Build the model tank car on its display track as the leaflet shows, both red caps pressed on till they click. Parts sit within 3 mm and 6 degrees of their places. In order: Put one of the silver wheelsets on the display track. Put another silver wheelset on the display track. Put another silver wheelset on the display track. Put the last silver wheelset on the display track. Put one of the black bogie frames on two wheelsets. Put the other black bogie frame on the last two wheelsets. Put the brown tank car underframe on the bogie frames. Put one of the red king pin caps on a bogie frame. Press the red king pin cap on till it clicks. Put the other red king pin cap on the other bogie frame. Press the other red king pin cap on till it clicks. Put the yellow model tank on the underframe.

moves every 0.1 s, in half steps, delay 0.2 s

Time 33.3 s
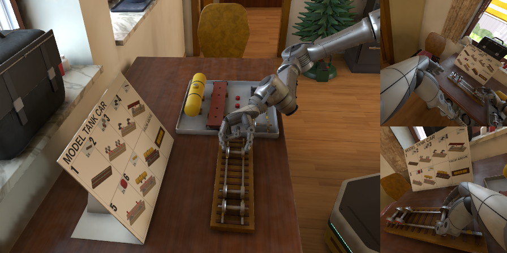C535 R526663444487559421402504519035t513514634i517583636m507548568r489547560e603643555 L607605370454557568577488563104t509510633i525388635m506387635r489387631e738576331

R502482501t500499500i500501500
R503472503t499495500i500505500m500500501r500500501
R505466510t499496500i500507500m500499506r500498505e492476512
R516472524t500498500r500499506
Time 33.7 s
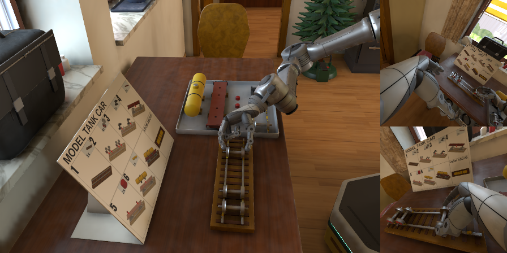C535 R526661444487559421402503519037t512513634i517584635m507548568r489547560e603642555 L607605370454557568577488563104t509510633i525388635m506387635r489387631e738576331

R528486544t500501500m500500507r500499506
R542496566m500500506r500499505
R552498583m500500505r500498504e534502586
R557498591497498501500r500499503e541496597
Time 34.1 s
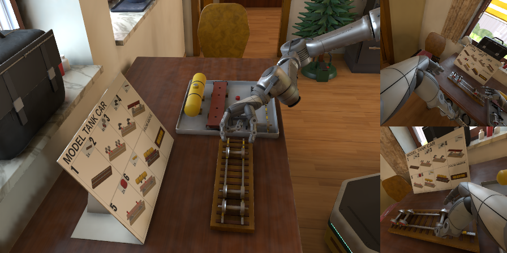C535 R529656449486560421402503519043t512510634i516591635m507547575r489545566e603639562 L607605370454557568577488562104t509510633i525388635m506387635r489387631e738576331

R561500594
R561500594m500500501r500500501
R561500592
R557504585
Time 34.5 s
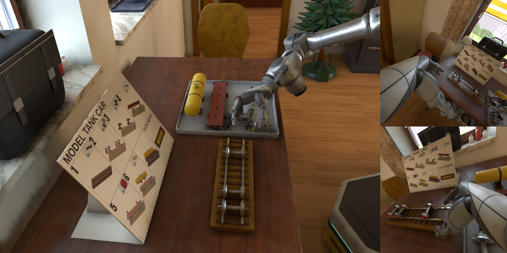C535 R543656470486559420402503519042t512510634i516591635m507547580r489544571e615639586 L607605370454557568577488562104t509510633i525388635m506387635r489387631e738576331

R548508574e554484569
R533516554e541490549
R520522531e528502525
R508520513
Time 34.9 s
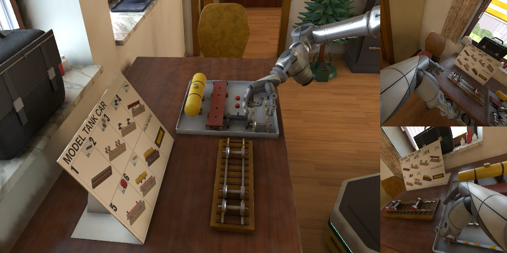C535 R553657485486559420402503519042t512510634i516591635m507547580r489544571e624638599 L607605370454557568577488562104t509510633i525388635m506387635r489387631e738576331

R505510506500500500500
hold
hold
hold
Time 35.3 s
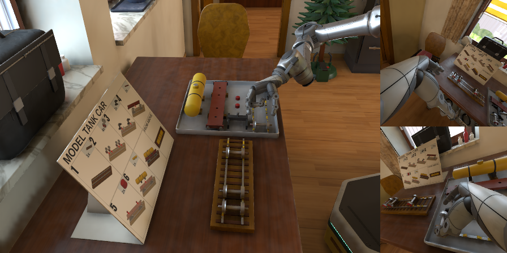C535 R555661489486559420402503519042t512510634i516591635m507547580r489544571e629638602 L607605370454557568577488563104t509510633i525388635m506387635r489387631e738576331

R501506498
R500512494
R499520489
R499522489i500498500
R501522490t501503500i500494500
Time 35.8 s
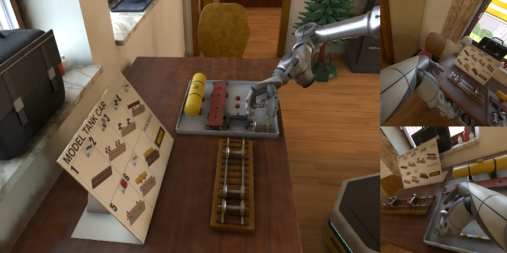C535 R555662488486559420402503519042t512510634i516591635m507547580r489544571e629640602 L607605370454557568577488563104t509510633i525388635m506387635r489387631e738576331

R500516494t501506500i500491500
R501508496t502509500i500490500
Rt502509500i500490500
R502500501t500501500i500497500
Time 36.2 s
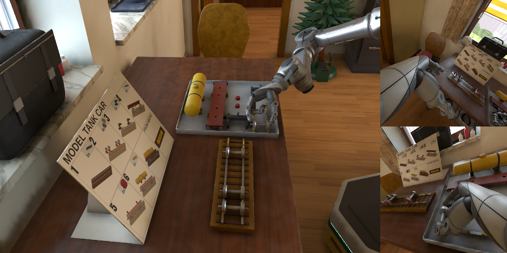C535 R555667486486559420402503519035t513514634i516584635m507547580r489544571e629644599 L607605370454557568577488563104t509510633i525388635m506387635r489387631e738576331

Rt500507499i501491498m500500497r500500498
Rt500514498i501484497r500500497
Rt501516498i502484497m500500496r500500497
Rt501518498i502482497m500500497r500500497
